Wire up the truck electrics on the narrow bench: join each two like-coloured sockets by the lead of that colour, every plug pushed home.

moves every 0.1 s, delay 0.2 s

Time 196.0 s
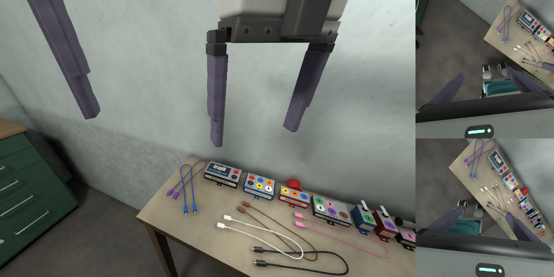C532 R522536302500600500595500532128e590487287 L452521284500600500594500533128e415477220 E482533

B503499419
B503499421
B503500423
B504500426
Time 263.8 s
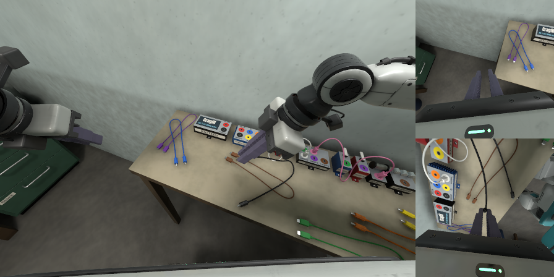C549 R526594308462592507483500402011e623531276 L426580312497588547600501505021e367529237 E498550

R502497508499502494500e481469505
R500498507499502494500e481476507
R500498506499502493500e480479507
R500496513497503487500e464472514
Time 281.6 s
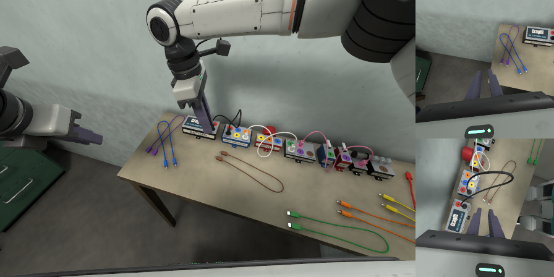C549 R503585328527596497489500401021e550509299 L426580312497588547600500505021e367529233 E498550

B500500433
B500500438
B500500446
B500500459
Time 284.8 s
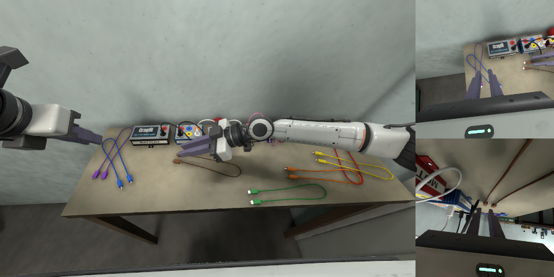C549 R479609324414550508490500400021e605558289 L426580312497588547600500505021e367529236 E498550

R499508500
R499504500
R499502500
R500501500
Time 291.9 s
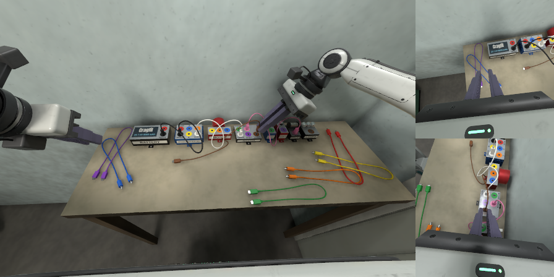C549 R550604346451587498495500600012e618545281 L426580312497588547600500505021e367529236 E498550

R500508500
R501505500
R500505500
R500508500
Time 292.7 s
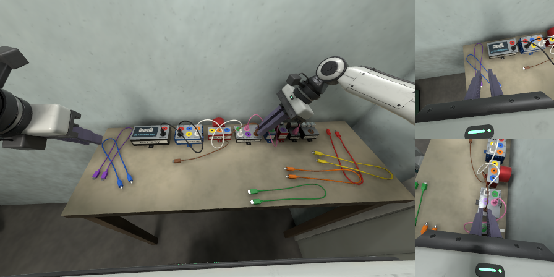C549 R550608346449586499495499600012e619548281 L426580312497588547600500505021e367529237 E498550

R500506499
R500501499
R500499499
hold
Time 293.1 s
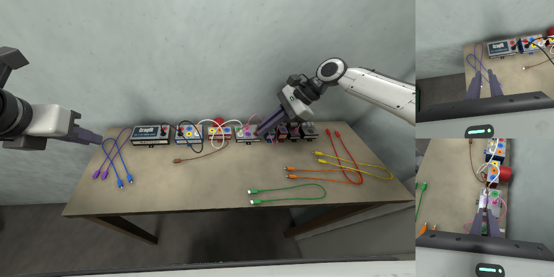C549 R550608346449586499495498600012e619548280 L426580312497588547600500505021e367529237 E498550

hold
hold
R500499500499500500510
R500499499499500500506
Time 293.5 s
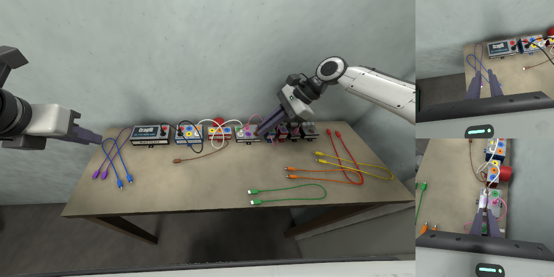C549 R550608346450587499495499600012e619547280 L426580312497588547600500505021e367529236 E498550

hold
hold
R501498500
R505492501e502493499
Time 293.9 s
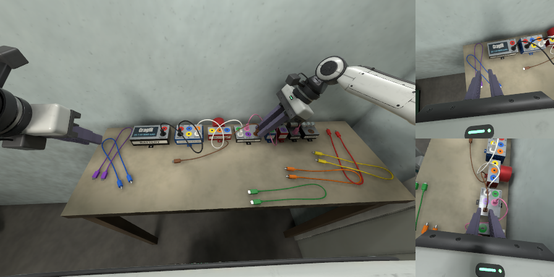C549 R550608346450587498495499600018e619548280 L426580312497588547600500505021e367529236 E498550

R508484501500501500500
R510479500500507500500
R510477499500515500500
R509479498500522500500
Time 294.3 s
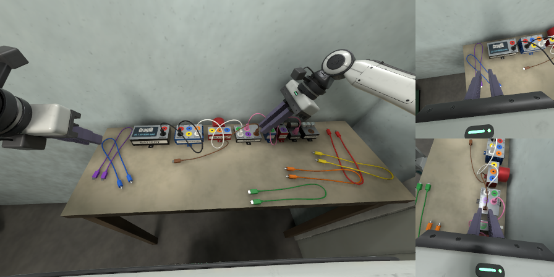C549 R553603346450587499497499600018e619545280 L426580312497588547600500505021e367529236 E498550

R505483497500526499500
R500486495500528499500
R496488492499528500503
R493492489499528500500
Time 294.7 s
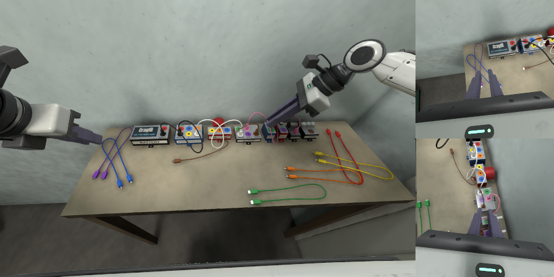C549 R556595345454587517532499595018e626541272 L426580312497588547600500505021e367529236 E498550

R490496487499529499500e504492494
R488498486499529499500e500492500
R488499486498529500500
R487501486498529500500
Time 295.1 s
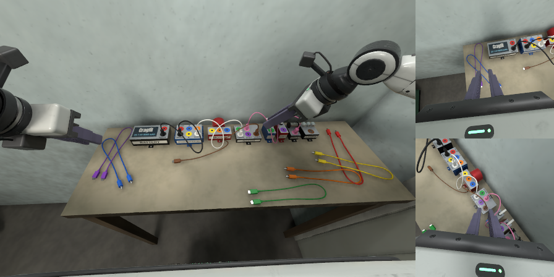C549 R552591340466588534569498573021e630538266 L426580312497588547600500505021e367529236 E498550

R487501486498529500500
R486501486497529500500
R486501486496529499500
R485502486496529499500
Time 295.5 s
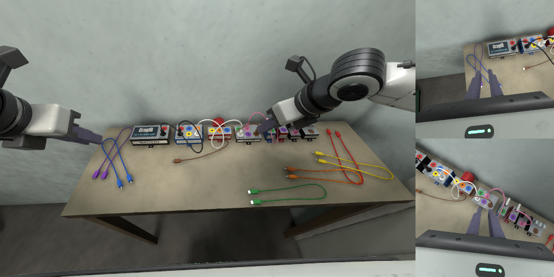C549 R547591334484589543593499537021e627537272 L426580312497588547600500505021e367529236 E498550

R485502486496529500500e467493532
R484501486496528501500
R482501487495528501500
R480501488494528502500
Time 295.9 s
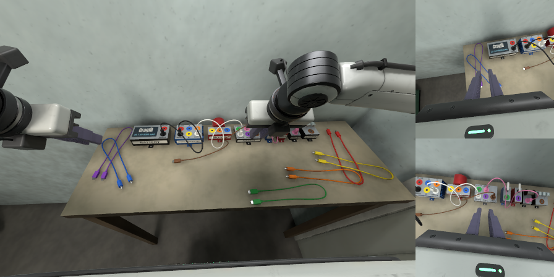C549 R540592327503591541600499494021e614535286 L426580312497588547600500505021e367529236 E498550

R479502489493528503500e463493520
R478501490492528504500e468486515
R476500492492527505500
R473500493492526507500
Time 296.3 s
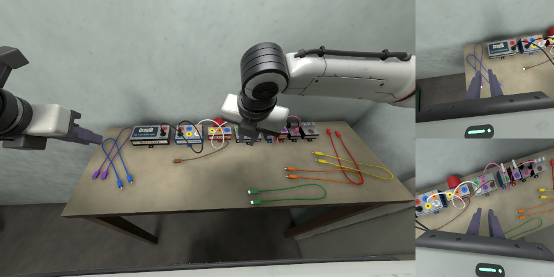C549 R531593322516595528588499453021e597533296 L426580312497588547600501505021e367529236 E498550

R472501495491525509500
R471500497491524512500
R469500499491523514500
R467501500491521516500
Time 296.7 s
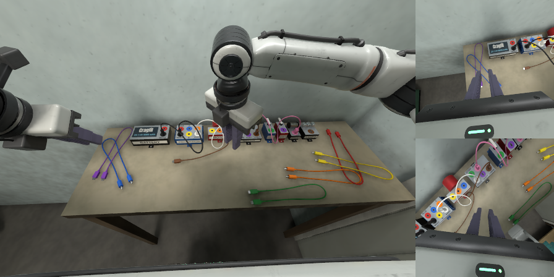C549 R519593319512599509563499422021e586532301 L426580312497588547600500505021e367529236 E498550

R466503499491519519500
R467504499492516522500
R467505500492513524500
R468507500493511526500
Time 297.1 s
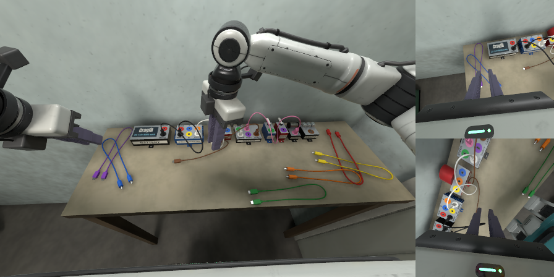C549 R505593319487599494536499407021e584539302 L426580312497588547600500505021e367529236 E498550

R468509499494509527500
R470511499494506528500
R471513499495505528500
R473515499495504528500
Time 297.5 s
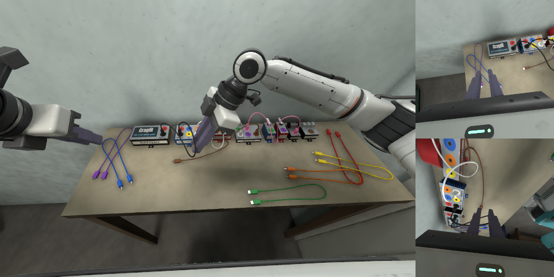C549 R490597318449585488521499402021e591552298 L426580312497588547600500505021e367529236 E498550

R476517498496502527500
R484519499497502521500
R491518500498502513500
R495511500500501506500
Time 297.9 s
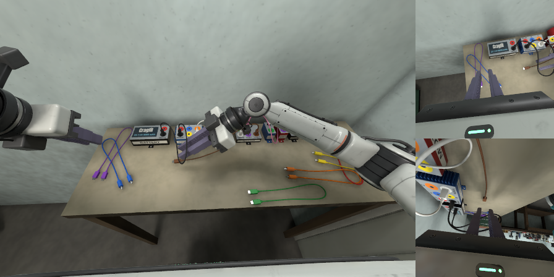C549 R479604318419557486517499401021e596572288 L426580312497588547600500505021e367529236 E498550

R498503499500500502500
R500500500
hold
hold
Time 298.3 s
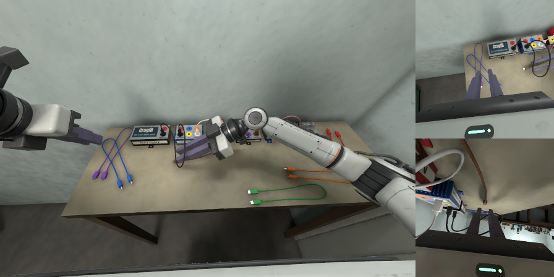C549 R478608318414550486516500401021e596579283 L426580312497588547600500505021e367529236 E498550

hold
R496506500
R494511501501501500500
R494513500
R497511500
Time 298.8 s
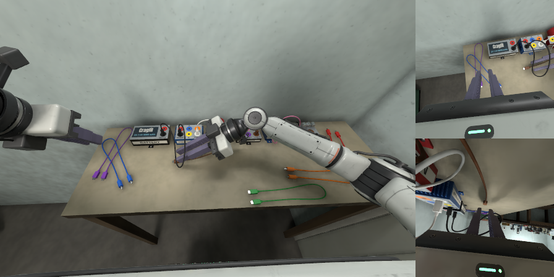C549 R477609318414550486516499401021e596580283 L426580312497588547600500505021e367529236 E498550

R498508500
R499505500
hold
R500501500
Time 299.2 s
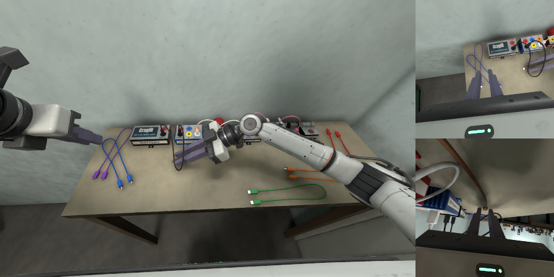C549 R475614318414550487515500401021e594582283 L426580312497588547600500505021e367529236 E498550

R500500500500500500479
hold
hold
hold
hold
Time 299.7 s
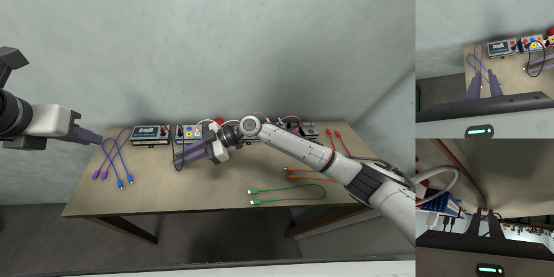C549 R475614318414550487515500401012e594582282 L426580312497588547600500505021e367529236 E498550

hold
R500494500
R500487500
R500480500
R500474500
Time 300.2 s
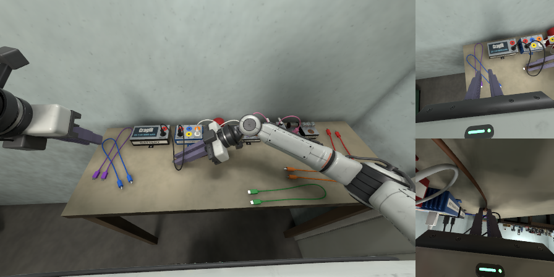C549 R475613318414550487515500401012e594582283 L426580312497588547600500505021e367529236 E498550

R500473500
R500477500
R500487500
R500495500
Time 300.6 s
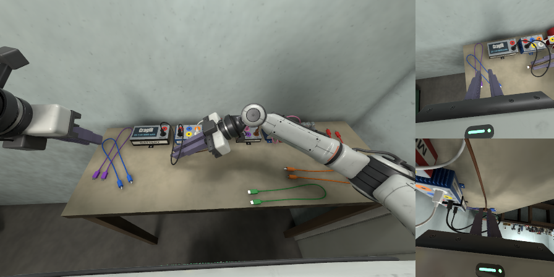C549 R475603318414550488515501401012e595578285 L426580312497588547600500505021e367529236 E498550

hold
hold
R508495494501494496500
R518488487501487493500
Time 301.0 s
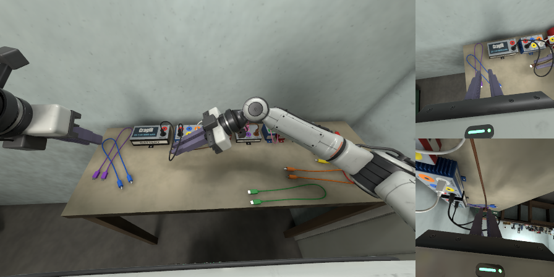C549 R475599318414550487515500401012e595576286 L426580312497588547600500505021e367529236 E498550

R526481481502481490500
R530479477504476489500e498470516
R532477476505475488500
R533477475506475488500
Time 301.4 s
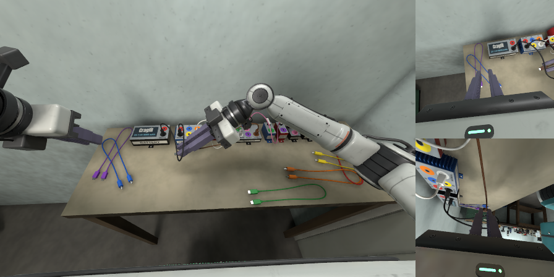C549 R482595313422558475531500405012e596570289 L426580312497588547600500505021e367529236 E498550

R532478475507474489500
R533478475508474490500
R534478474508474491500
R539477468508472491500
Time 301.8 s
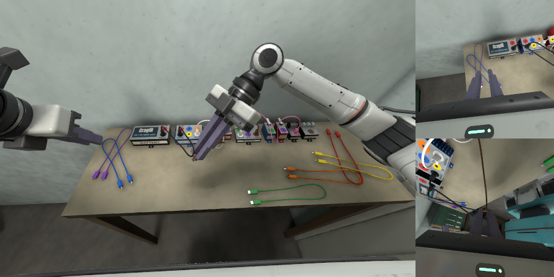C549 R496585303447573457564501423012e594557295 L426581312497588547600500505021e367529236 E498550

R549477463507468491500e505466503
R505497492501499501500 B500500500
R505495494501499501500
hold
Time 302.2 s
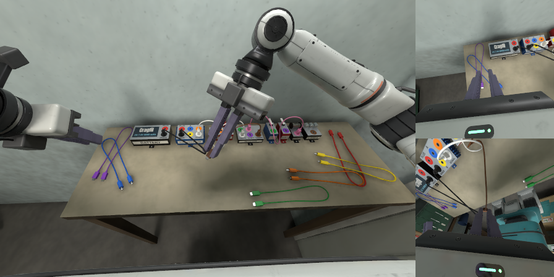C549 R504581301461583461575505434012e595550295 L427581311498588547600500505021e369528235 E498550

hold
hold
hold
R506496488
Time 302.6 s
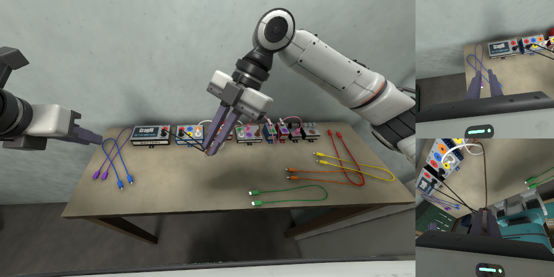C549 R503581304459584465573508432012e595550296 L426581312498588547600500505021e368529235 E498550

R505497489
hold
R504497490
R504497491
R504497492
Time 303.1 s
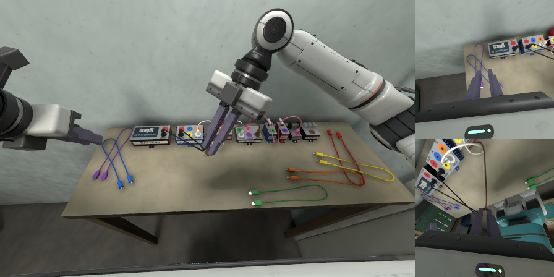C549 R502581304459584465573507433012e594550296 L426581312498588547600500505021e368529236 E498550

R504497492
R503498492
R503498493
R500498497
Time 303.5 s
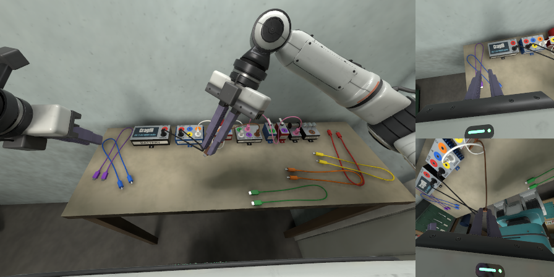C549 R502581304459584464574507433012e593550297 L426581312497588547600500505021e368529236 E498550

R494498503
R493496507
R497491509
R500488510
